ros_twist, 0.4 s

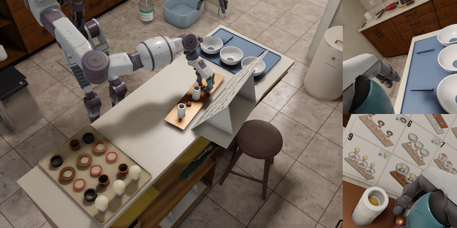R 710 290 42, -1 -1 -100, 99 10 -1, 20, tips 22 38 153, 33 78 154, 9 79 154. L 381 613 194, 1 0 -100, -70 -71 0, 119, tips 22 14 152, 34 -130 153, 9 -130 155. Camera 1558 -551 1267, -50 38 -78, 60 80 0

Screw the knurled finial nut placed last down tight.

right_twist: {linear: {x: -0.003, y: -0.004, z: 0.000}, angular: {x: 0.02, y: -0.01, z: 1.63}}
right_gripper: {position: 0.021}
right_thumb: {thumb_x: -0.002, thumb_y: -0.004, thumb_z: 0.000}
right_index: {index_x: 0.000, index_y: 0.003, index_z: 0.003}
right_middle: {middle_x: 0.002, middle_y: -0.007, middle_z: 0.003}
left_twist: {linear: {x: 0.000, y: 0.000, z: 0.000}, angular: {x: 0.00, y: 0.00, z: 0.00}}
left_gripper: {position: 0.119}
left_thumb: {thumb_x: 0.000, thumb_y: 0.000, thumb_z: 0.000}
left_index: {index_x: 0.000, index_y: 0.000, index_z: 0.000}
left_middle: {middle_x: 0.000, middle_y: 0.000, middle_z: 0.000}
